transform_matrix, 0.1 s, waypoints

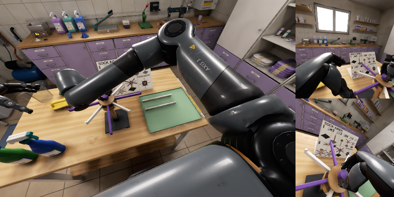R 538 69 285, 1 0 -100, 73 -68 1, 26, tips 16 24 123, 25 67 125, 6 66 125, -13 42 56. L 539 334 378, 7 -69 -72, -99 7 -16, 96, tips 17 13 122, 29 -106 123, 6 -107 125, -18 -107 121. Base. Head -20 52. Camera 122 -25 715, 58 -21 -78, -34 -94 0
right matrix: 0.678 0.735 0.006 0.538 0.735 -0.678 -0.001 0.069 0.004 0.005 -1.000 0.285; gripper: 0.026; thumb: 0.016 0.024 0.123; index: 0.025 0.067 0.125; middle: 0.006 0.066 0.125; ring: -0.013 0.042 0.056
left matrix: -0.156 -0.986 0.065 0.539 -0.717 0.067 -0.693 0.334 0.679 -0.155 -0.718 0.378; gripper: 0.096; thumb: 0.017 0.013 0.122; index: 0.029 -0.106 0.123; middle: 0.006 -0.107 0.125; ring: -0.018 -0.107 0.121
base: 0.000 0.000 0.000
head: -0.350 0.900

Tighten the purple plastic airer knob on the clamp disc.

right matrix: 0.220 0.975 0.007 0.538 0.975 -0.220 0.001 0.068 0.002 0.007 -1.000 0.284; gripper: 0.031; thumb: 0.016 0.021 0.123; index: 0.026 0.072 0.125; middle: 0.006 0.070 0.125; ring: -0.013 0.042 0.057
left matrix: -0.149 -0.987 0.068 0.539 -0.720 0.061 -0.692 0.334 0.678 -0.152 -0.719 0.378
head: -0.342 0.893
